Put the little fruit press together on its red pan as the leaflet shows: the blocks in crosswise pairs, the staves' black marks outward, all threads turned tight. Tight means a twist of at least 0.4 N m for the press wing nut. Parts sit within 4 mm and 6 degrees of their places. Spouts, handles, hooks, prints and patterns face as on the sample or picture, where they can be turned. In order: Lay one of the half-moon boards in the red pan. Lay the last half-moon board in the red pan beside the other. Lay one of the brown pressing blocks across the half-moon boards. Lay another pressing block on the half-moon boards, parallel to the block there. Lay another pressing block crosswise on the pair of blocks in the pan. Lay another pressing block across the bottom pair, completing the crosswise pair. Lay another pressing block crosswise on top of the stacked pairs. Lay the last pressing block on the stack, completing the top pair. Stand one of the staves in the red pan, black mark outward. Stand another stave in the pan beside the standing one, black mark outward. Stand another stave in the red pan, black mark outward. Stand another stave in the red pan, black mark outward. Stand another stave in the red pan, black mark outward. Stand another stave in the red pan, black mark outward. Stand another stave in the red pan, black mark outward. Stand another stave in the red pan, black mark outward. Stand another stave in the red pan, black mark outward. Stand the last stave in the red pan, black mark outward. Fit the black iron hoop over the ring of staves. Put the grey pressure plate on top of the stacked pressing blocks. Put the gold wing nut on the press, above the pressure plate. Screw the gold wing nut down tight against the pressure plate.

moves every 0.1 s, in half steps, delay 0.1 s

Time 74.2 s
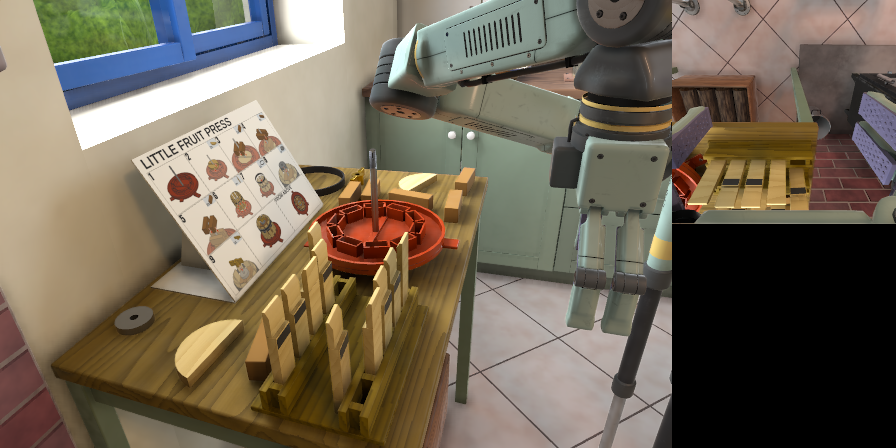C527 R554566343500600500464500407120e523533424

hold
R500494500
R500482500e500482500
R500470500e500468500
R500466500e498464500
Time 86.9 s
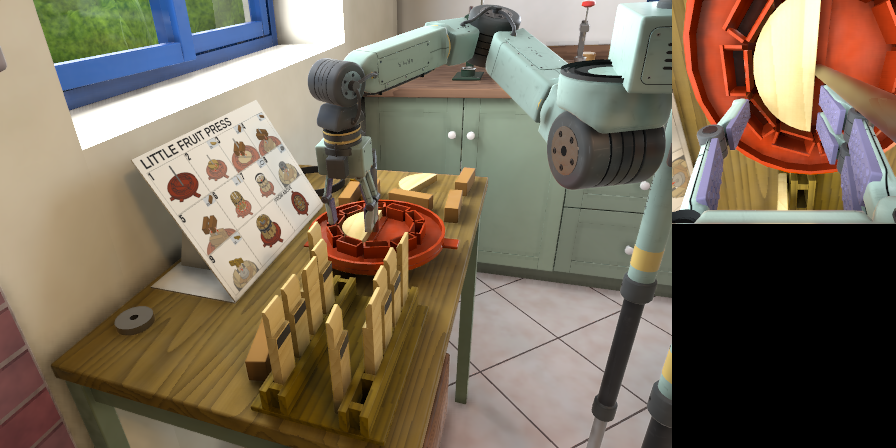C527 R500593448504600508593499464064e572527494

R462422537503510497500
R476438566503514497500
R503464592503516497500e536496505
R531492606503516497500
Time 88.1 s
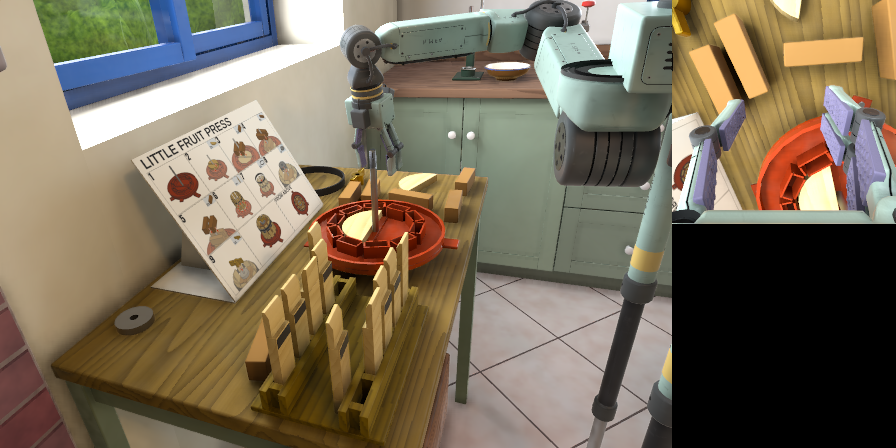C527 R520590501512599513579499439071e603530495

R563532591506512499500
R559532584506512499500
R549532570504510499500
R536530551504508499500
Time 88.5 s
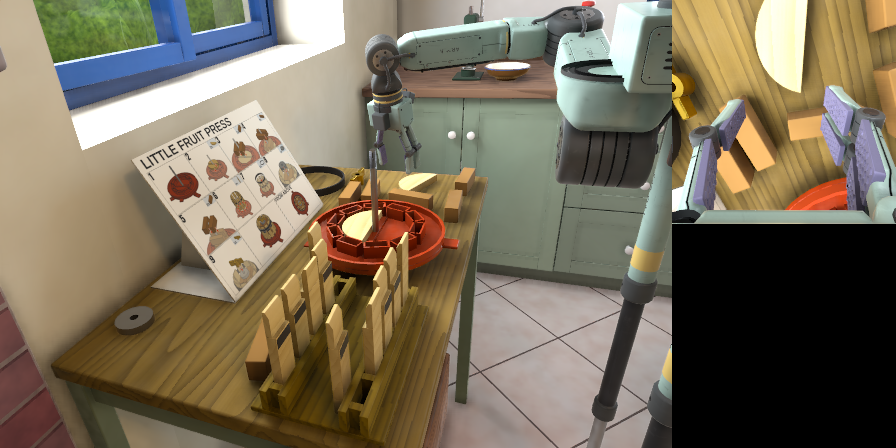C527 R531597518513598514574500433071e613533494

R520524530
R507514513
hold
hold
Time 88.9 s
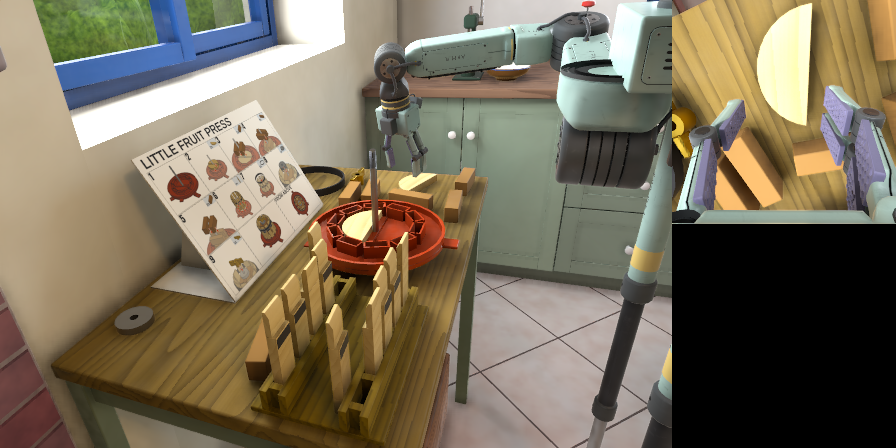C527 R534601522514598515573500432071e614535494

hold
R500512500
R502526500
R502538500
R500540500
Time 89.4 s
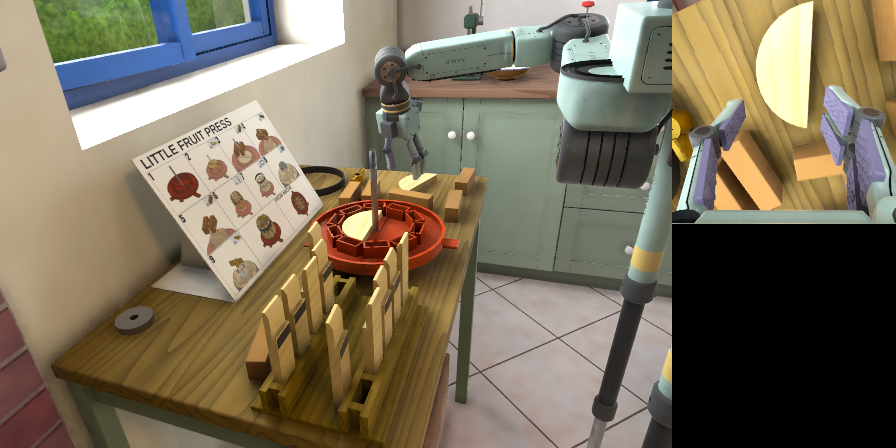C527 R534604522514598515573500432071e614537495

R500534500
R500526500500500500460
R500516500500500500460
R500508500500500500460
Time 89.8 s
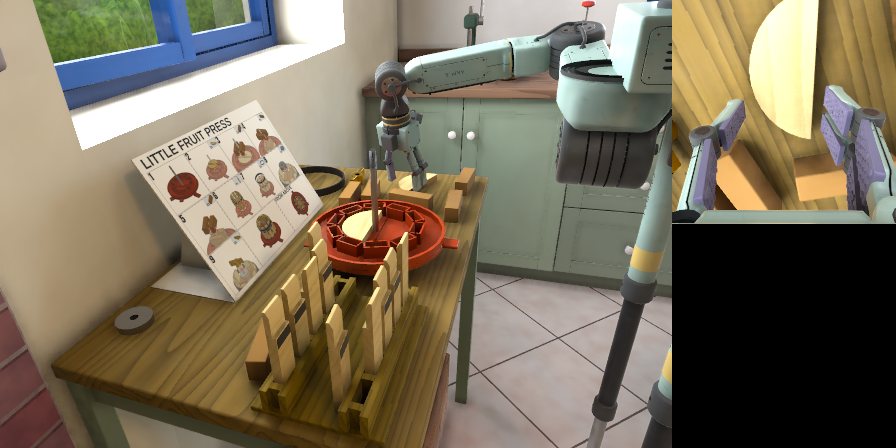C527 R535611522514598515573500432071e614539495

hold
hold
R500500500
R500500500500500500460
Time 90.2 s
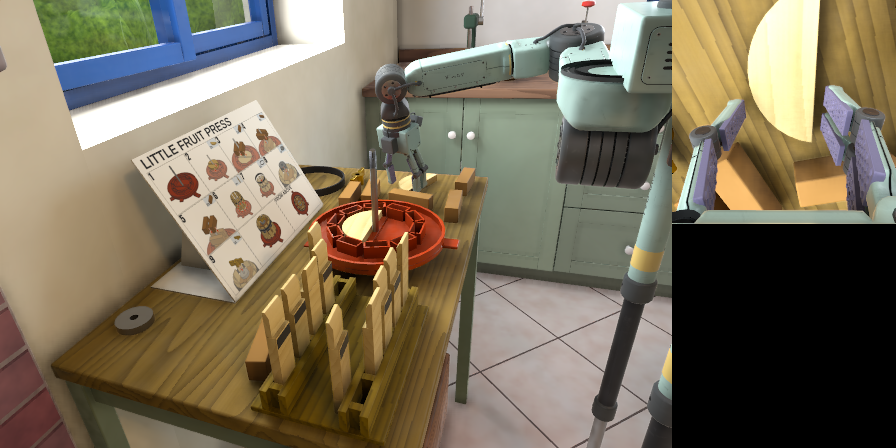C527 R535611522514598515573500432066e614540495

R500500500500500500460
R500500500500500500460
R500500500500500500490
R500500500500500500490
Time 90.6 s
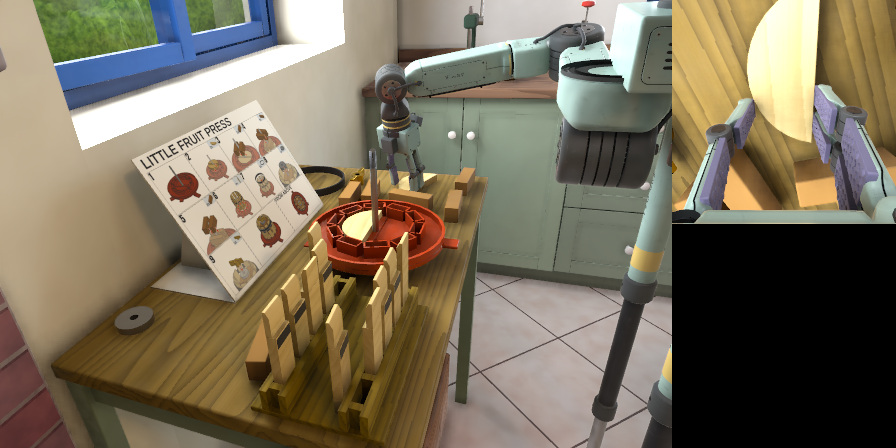C527 R535611522514598515573500432053e614540495

R500500500500500500490
R500498500
R501484496500494498500
R502470493498484499500
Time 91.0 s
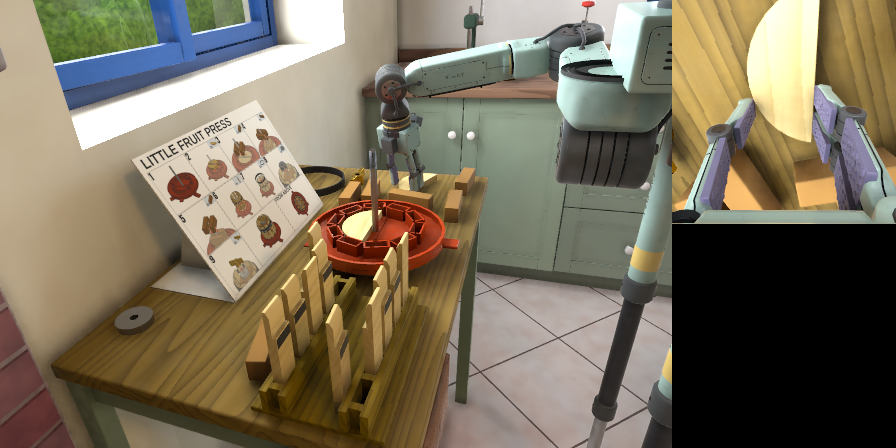C527 R535611522514598515573500432053e614539495

R506464484495474497500
R510468475493466496500e517494494
R511472470493462496500e519496493
R511478468491460496500
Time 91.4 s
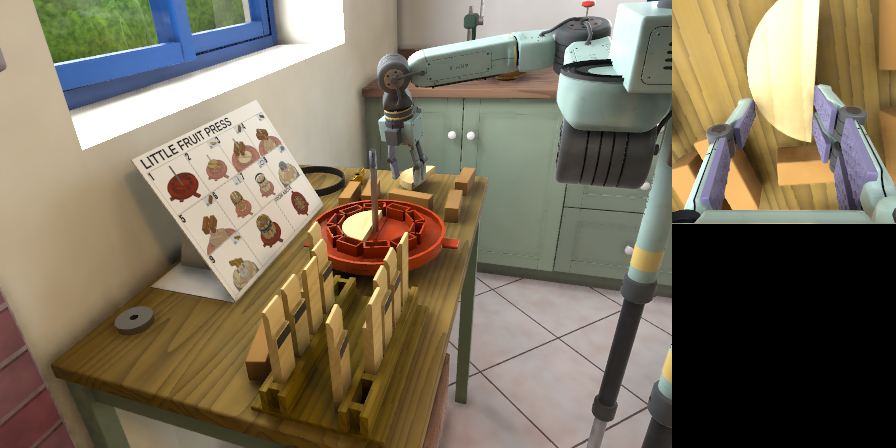C527 R536604518513598514585496448053e617537494

R512480466491460496500
R511480464493460496500
R513482464493460496500
R513484464491460498500
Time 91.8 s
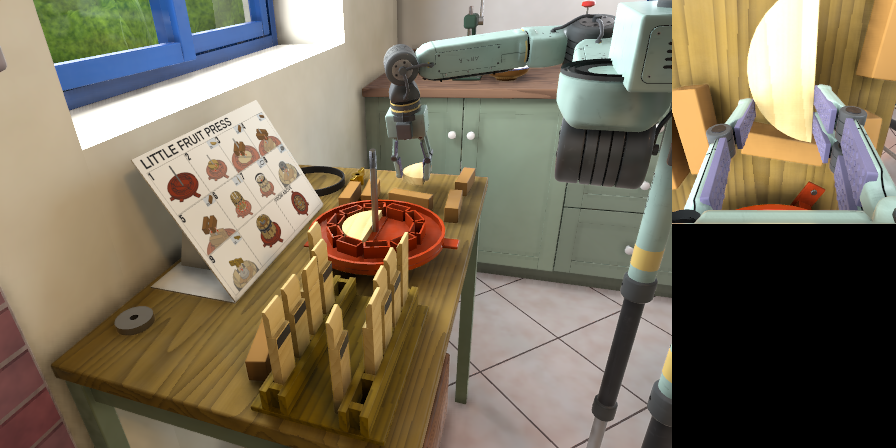C527 R538600511512598513597492475053e621535492

R513484464491460498500
R513484462493460498500
R513484464493460498500
R513484464493460498500
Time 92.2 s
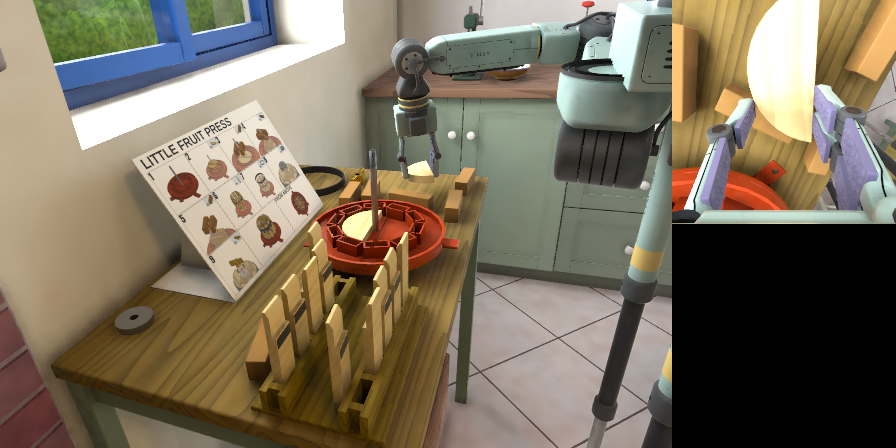C527 R541597503510599511599489504053e626535490

R511484464493462498500
R511484462493460498500
R511486462493460498500
R511486464493460498500
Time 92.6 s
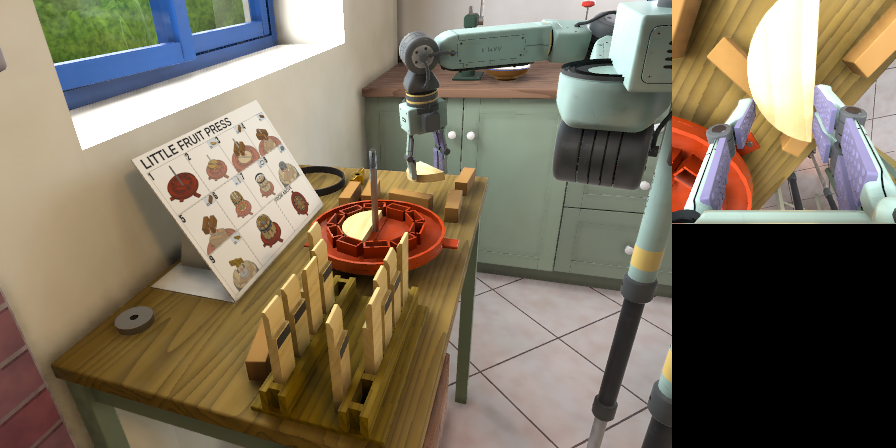C527 R544593495509599508594489533053e629535488

R510486466493460498500
R508486465494460500500
R508488465494460500500
R508488467494460500500
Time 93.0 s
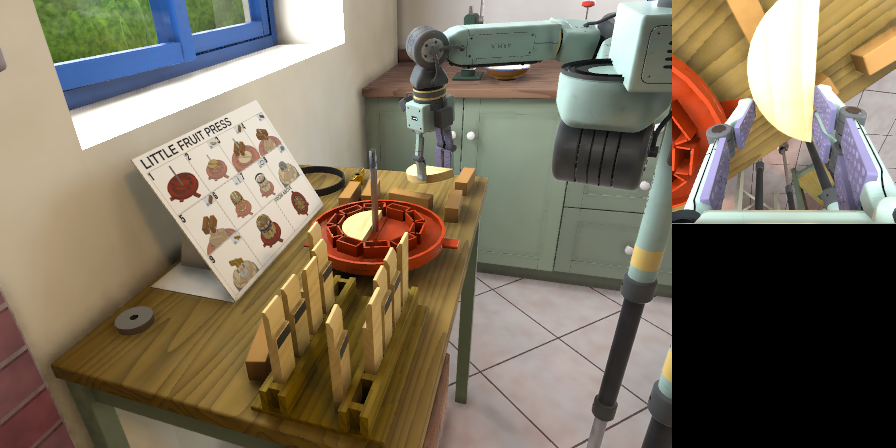C527 R546591488507600507580490559053e632536487

R506488467494460500500e508484490
R504488468494460500500e507476488
R502488468496460499500
R502488468496458501500
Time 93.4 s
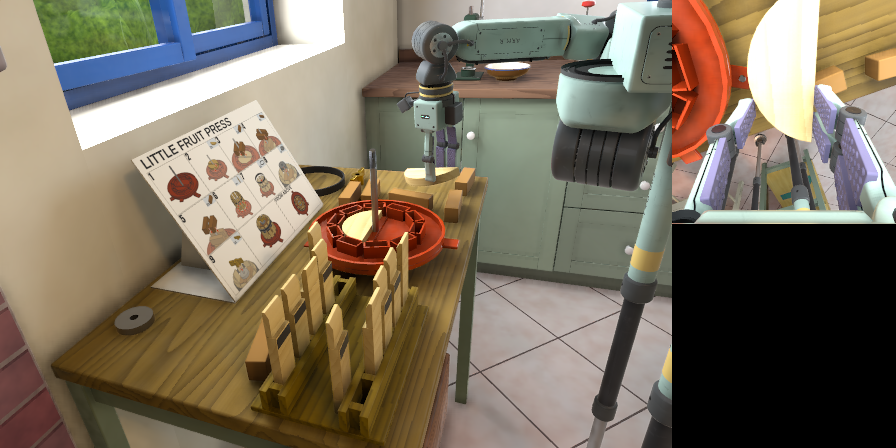C527 R547588481506600504560493580053e633534485

R502490468494460501500
R501492471494460500500
R499492471494460500500e497502503
R497492472496460501500e500480494
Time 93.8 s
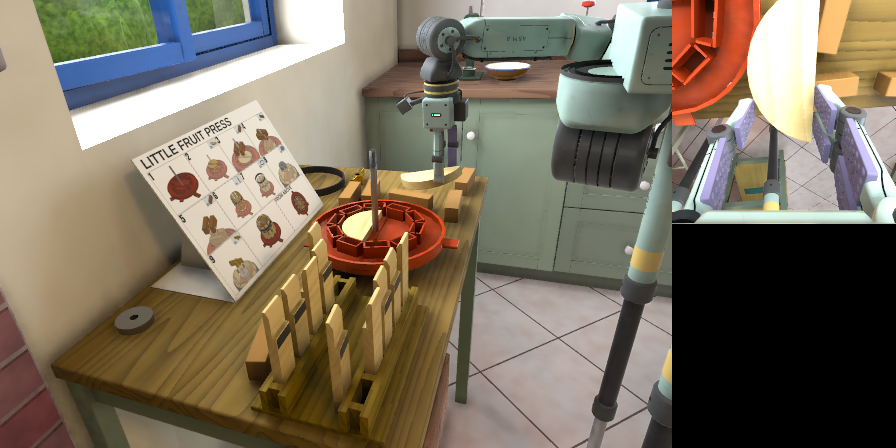C527 R547586475505600503534496594053e633536486

R495492472497460503500e500480494
R495492472497458503500
R493494473494460501500
R492496475494460501500
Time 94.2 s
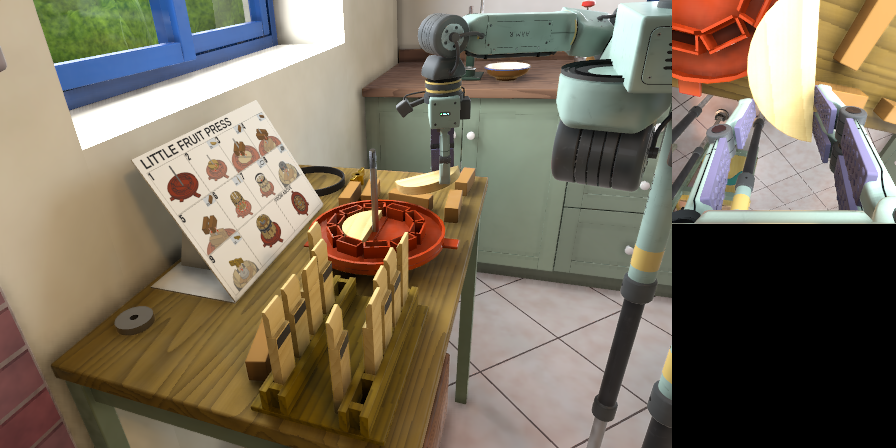C527 R546585469503600501505499600053e632535486

R488496476496460501500
R488498476497460503500
R484498477497460503500
R482500480497458503500
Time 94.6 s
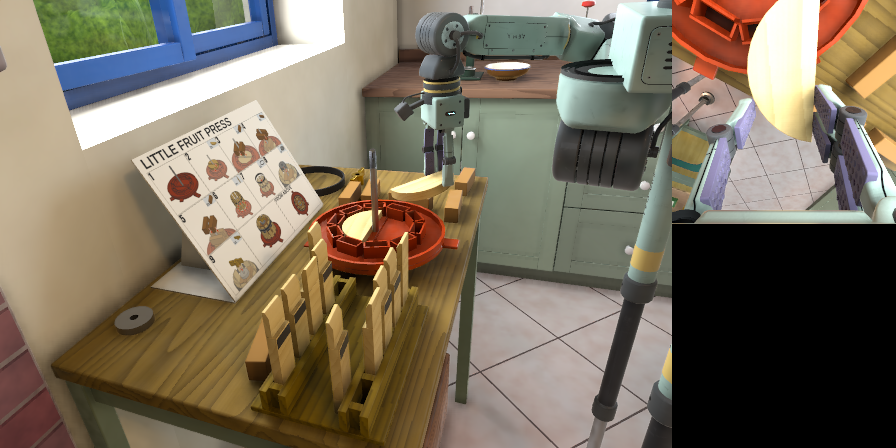C527 R544584464502600499477502597053e628538489

R481500480497460503500e481490507
R479502483497460503500e486480503
R475502484497460505500
R474504486497460505500
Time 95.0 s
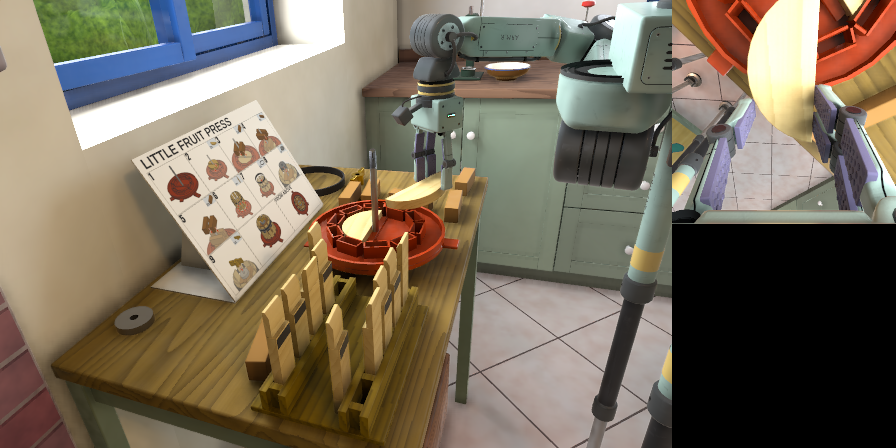C527 R540585460501600497449503586053e623537491

R470506487497460505500
R466508488497460505500
R464510489497460505500
R463512491499460504500
